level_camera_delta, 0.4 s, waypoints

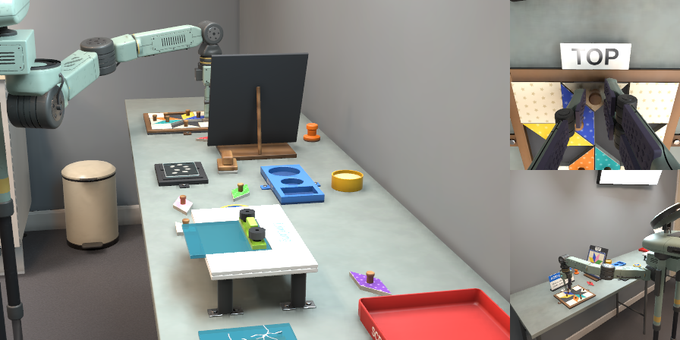R -137 550 2367, 0 100 -1, 19 -1 -98, 22. Base. Camera 589, 0 30 95, 100 -1 0

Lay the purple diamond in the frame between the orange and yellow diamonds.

R471443467500503500512 B500500500
